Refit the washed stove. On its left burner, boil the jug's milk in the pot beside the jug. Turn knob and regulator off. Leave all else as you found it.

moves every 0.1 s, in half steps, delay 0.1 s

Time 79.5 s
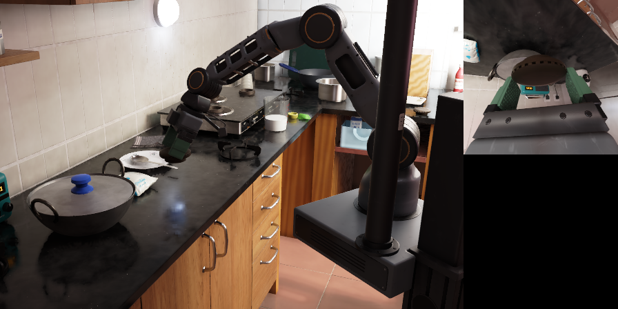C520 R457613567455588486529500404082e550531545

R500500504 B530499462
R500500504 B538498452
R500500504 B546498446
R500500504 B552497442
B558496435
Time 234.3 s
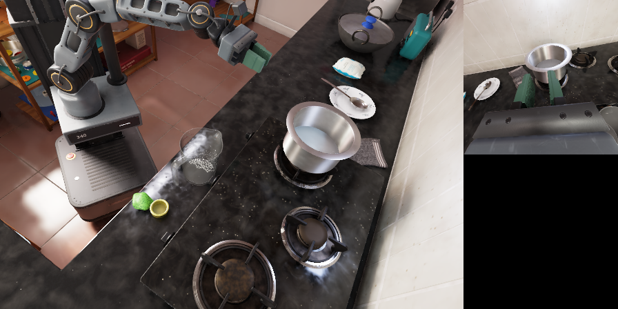C554 R536603397583516446446500416026e415610448

hold
hold
hold
hold
hold
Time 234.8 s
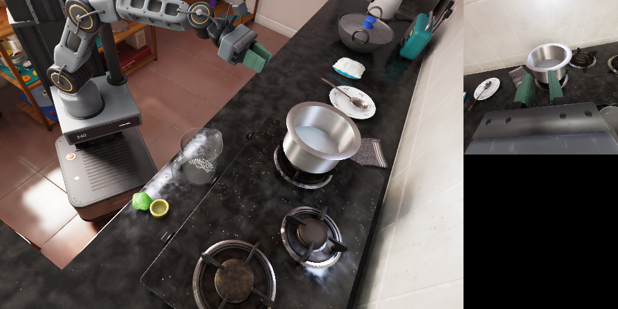C554 R536603397583516446446500416026e415610448

hold
hold
hold
hold
hold
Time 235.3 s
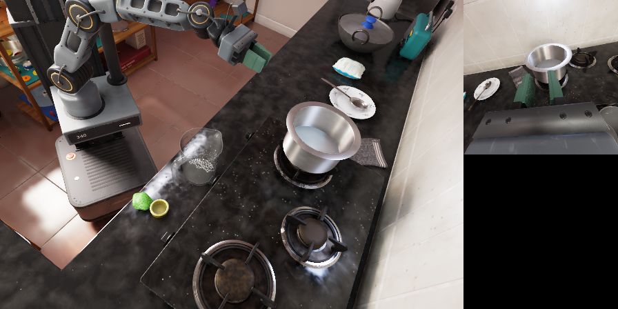C554 R536603397583516446446500416026e415610448

hold
hold
hold
hold
hold
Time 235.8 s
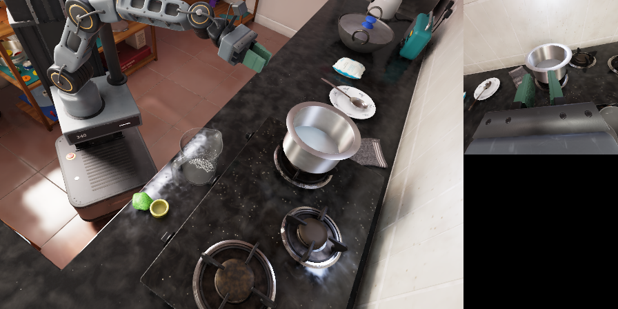C554 R536603397583516446446500416026e415610448

hold
hold
hold
hold
hold
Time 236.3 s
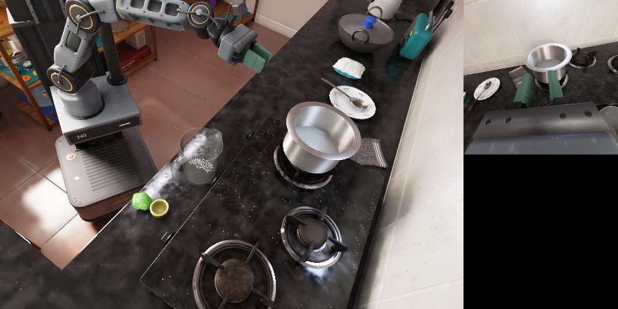C554 R536603397583516446446500416026e415610448

hold
hold
hold
hold
hold
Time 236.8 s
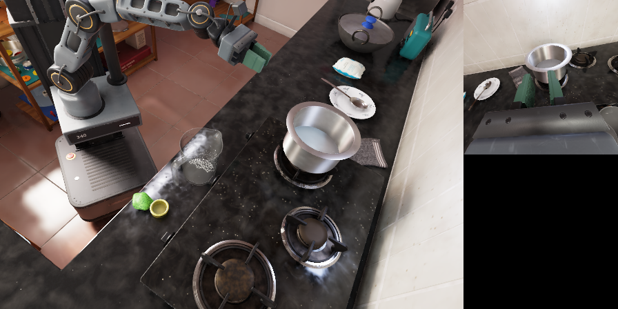C554 R536603397583516446446500416026e415610448

hold
hold
hold
hold
hold
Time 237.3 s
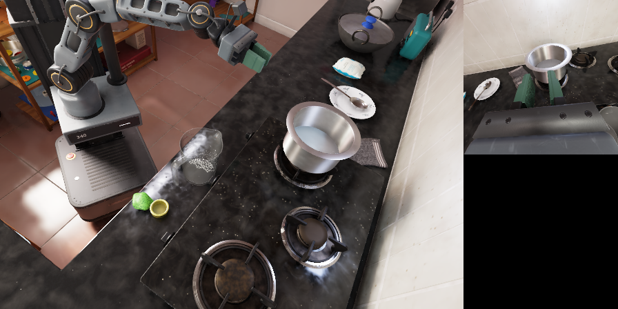C554 R536603397583516446446500416026e415610448

hold
hold
hold
hold
hold
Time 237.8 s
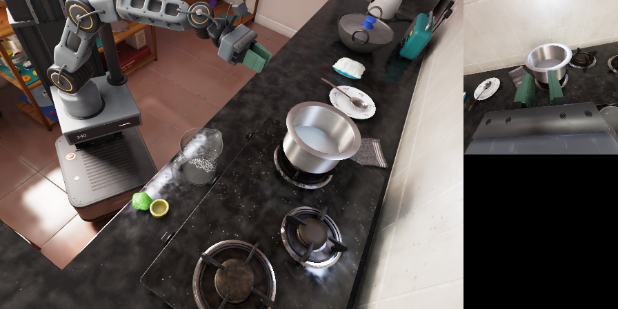C554 R536603397583516446446500416026e415610448

hold
hold
hold
hold
hold
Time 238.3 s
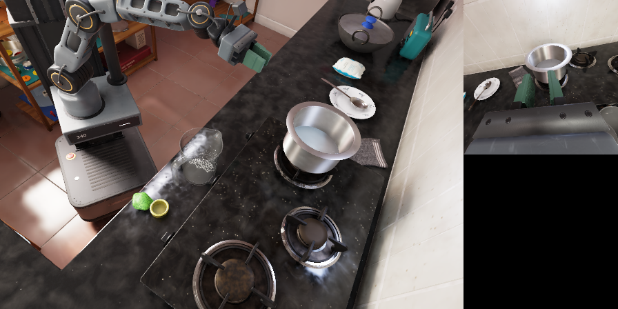C554 R536603397583516446446500416026e415610448

hold
hold
hold
hold
hold
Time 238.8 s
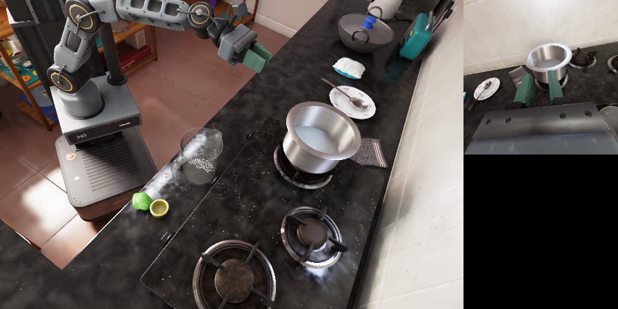C554 R536603397583516446446500416026e415610448

hold
hold
hold
hold
hold
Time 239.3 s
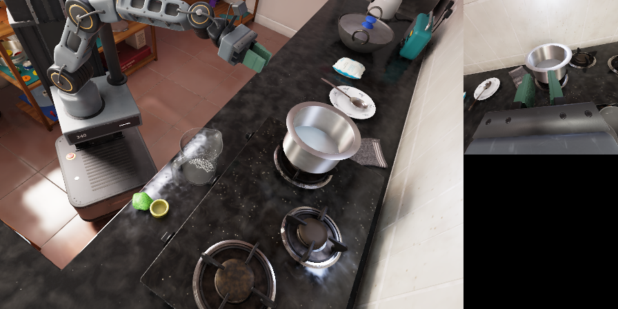C554 R536603397583516446446500416026e415610448

hold
hold
hold
hold
hold
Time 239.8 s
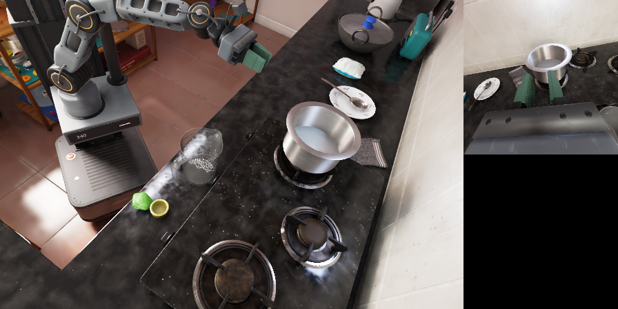C554 R536603397583516446446500416026e415610448

hold
hold
hold
hold
hold
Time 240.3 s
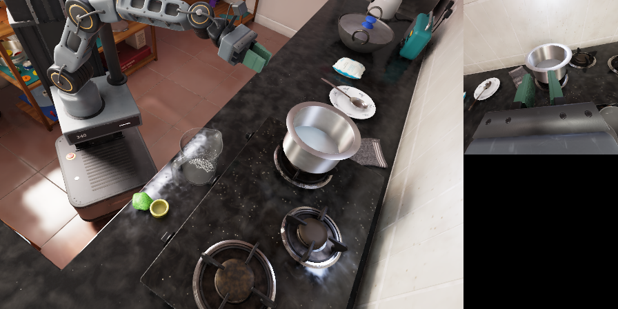C554 R536603397583516446446500416026e415610448

hold
hold
hold
hold
hold
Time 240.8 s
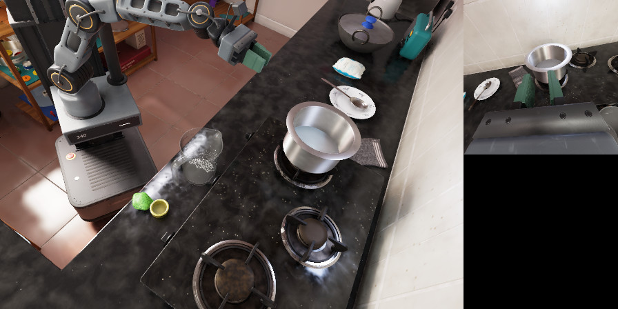C554 R536603397583516446446500416026e415610448

hold
hold
hold
hold
hold
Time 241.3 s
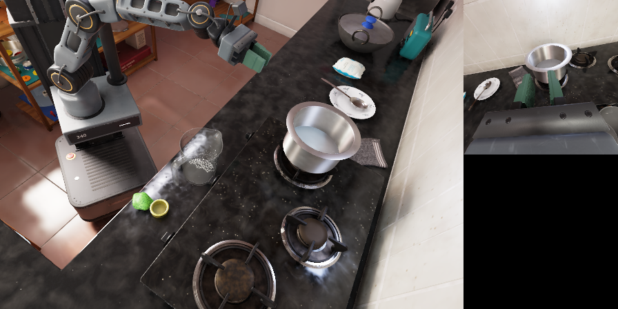C554 R536603397583516446446500416026e415610448

hold
hold
hold
hold
hold
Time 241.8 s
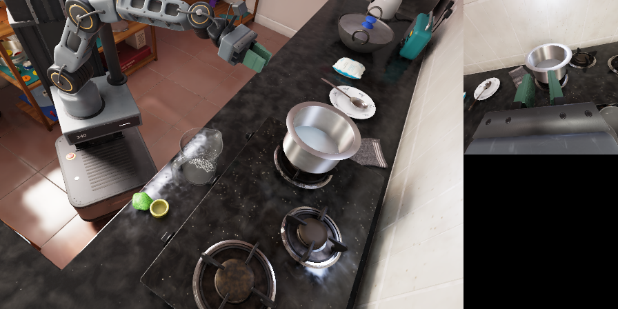C554 R536603397583516446446500416026e415610448

hold
hold
hold
hold
hold
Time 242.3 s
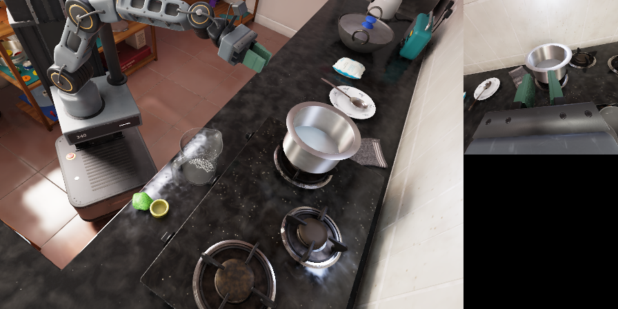C554 R536603397583516446446500416026e415610448

hold
hold
hold
hold
hold
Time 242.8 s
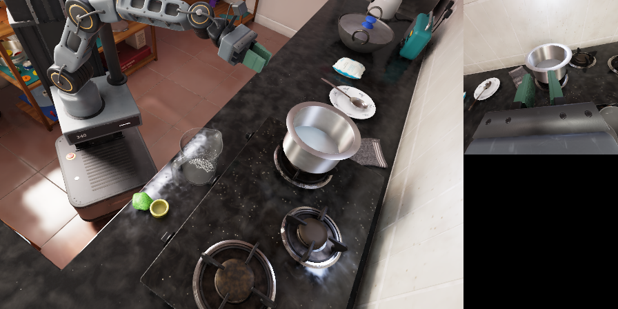C554 R536603397583516446446500416026e415610448

hold
hold
hold
hold
hold
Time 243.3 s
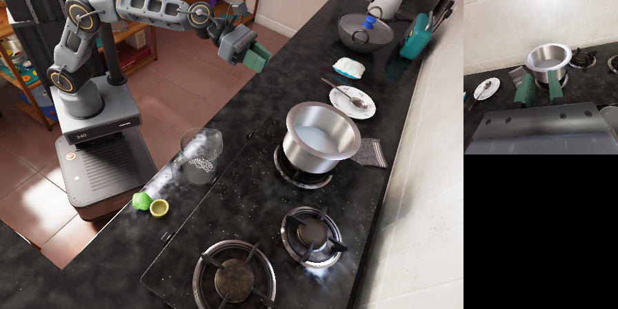C554 R536603397583516446446500416026e415610448

hold
hold
hold
hold
hold
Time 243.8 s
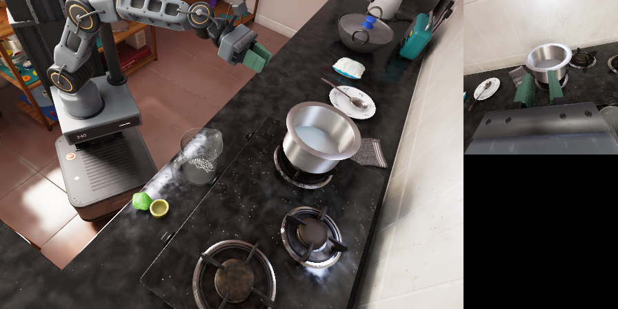C554 R536603397583516446446500416026e415610448

hold
hold
hold
hold
hold
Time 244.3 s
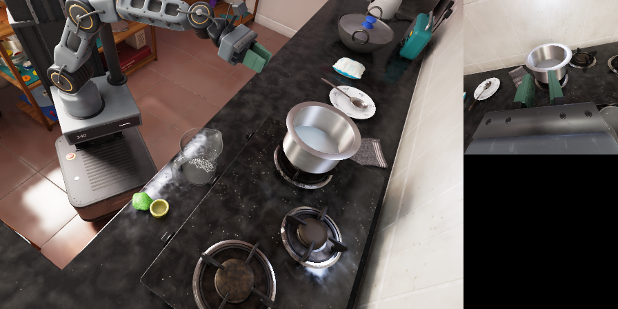C554 R536603397583516446446500416026e415610448

hold
hold
hold
hold
hold
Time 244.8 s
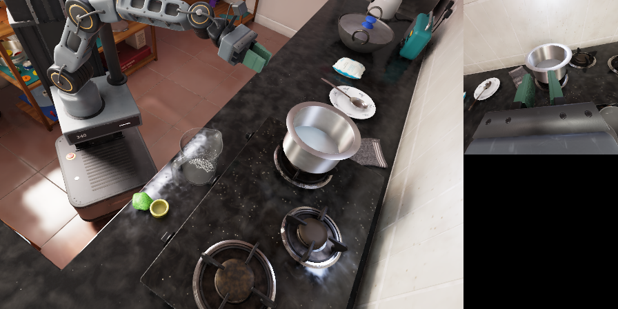C554 R536603397583516446446500416026e415610448

hold
hold
hold
hold
hold
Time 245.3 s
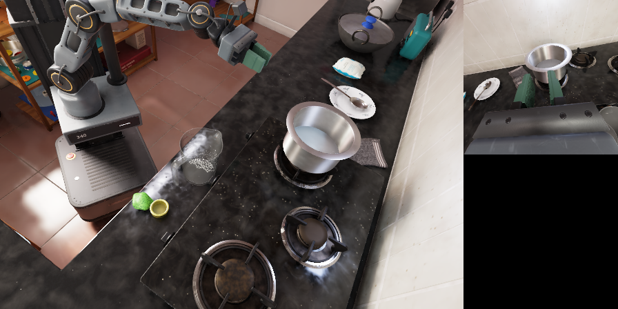C554 R536603397583516446446500416026e415610448

hold
hold
hold
hold
hold
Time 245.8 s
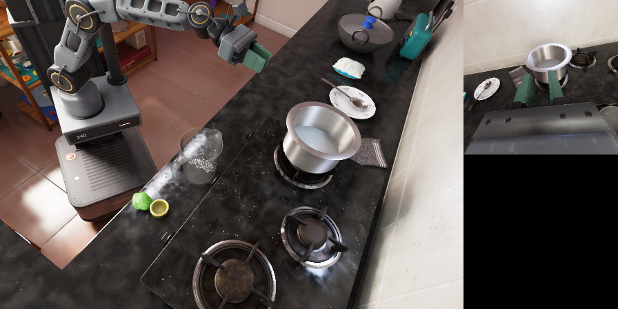C554 R536603397583516446446500416026e415610448

hold
hold
hold
hold
hold
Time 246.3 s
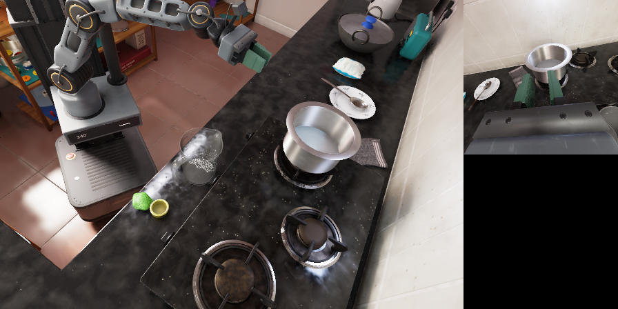C554 R536603397583516446446500416026e415610448

hold
hold
hold
hold
hold
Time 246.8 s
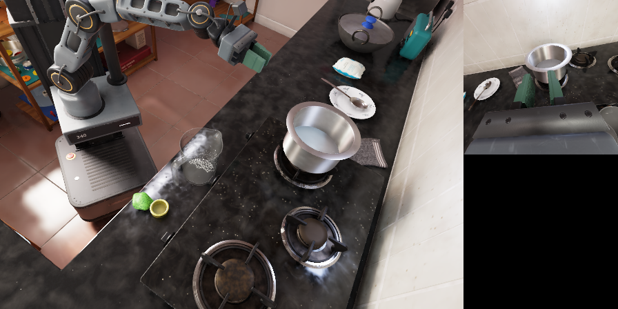C554 R536603397583516446446500416026e415610448

hold
hold
hold
hold
hold
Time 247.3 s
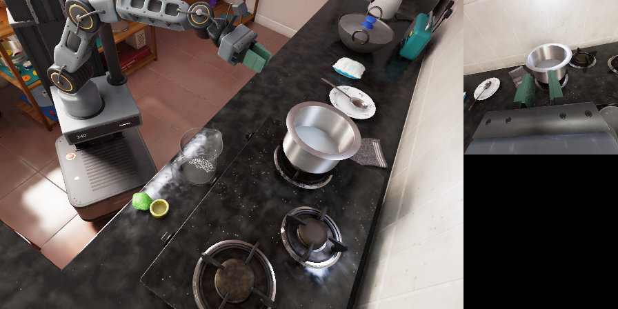C554 R536603397583516446446500416026e415610448

hold
hold
hold
hold
hold
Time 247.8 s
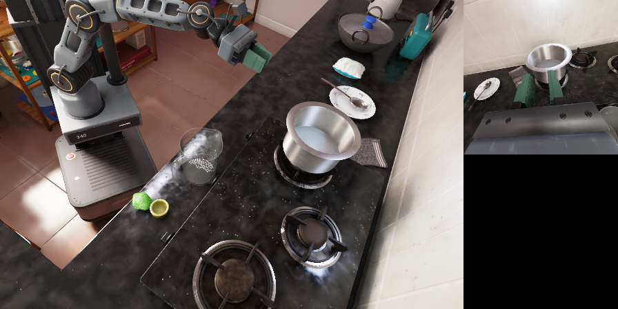C554 R536603397583516446446500416026e415610448

hold
hold
hold
hold
hold
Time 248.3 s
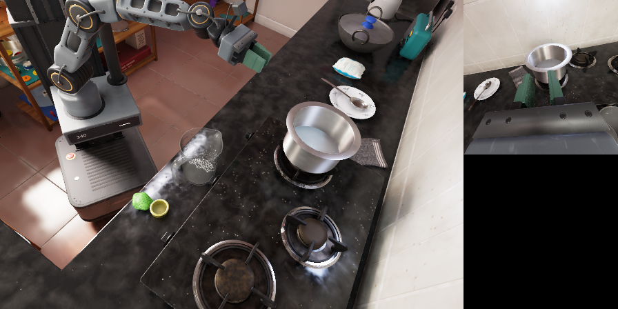C554 R536603397583516446446500416026e415610448

hold
hold
hold
hold
hold
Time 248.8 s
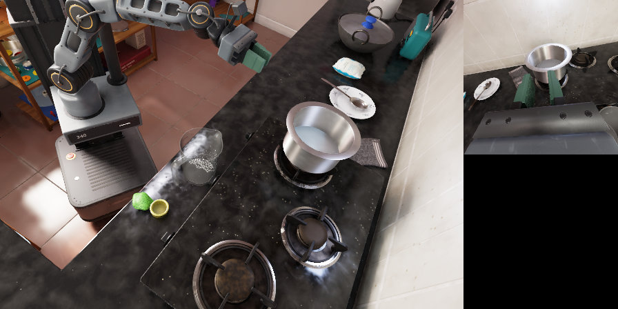C554 R536603397583516446446500416026e415610448

hold
hold
hold
hold
hold
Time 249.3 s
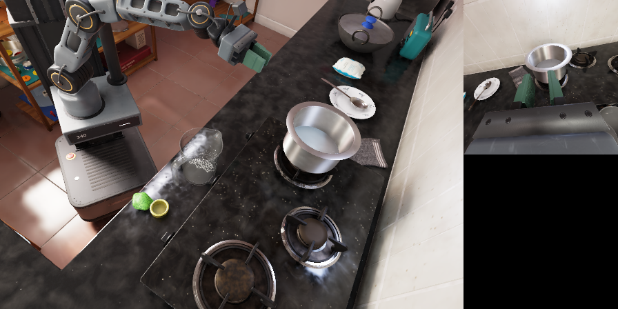C554 R536603397583516446446500416026e415610448

hold
hold
hold
hold
hold
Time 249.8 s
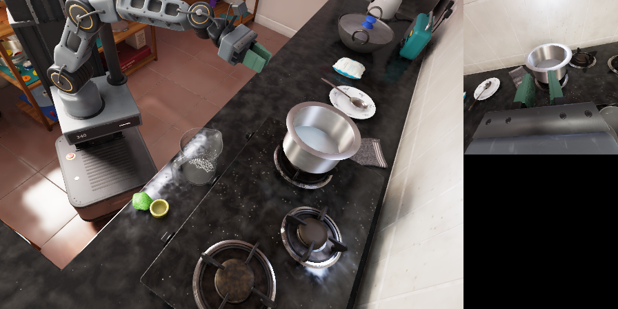C554 R536603397583516446446500416026e415610448

hold
hold
hold
hold
hold
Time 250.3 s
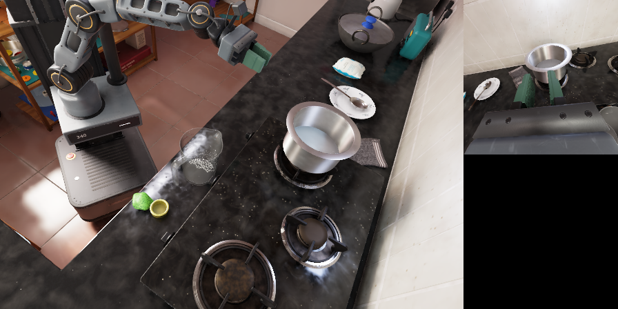C554 R536603397583516446446500416026e415610448

hold
hold
hold
hold
hold
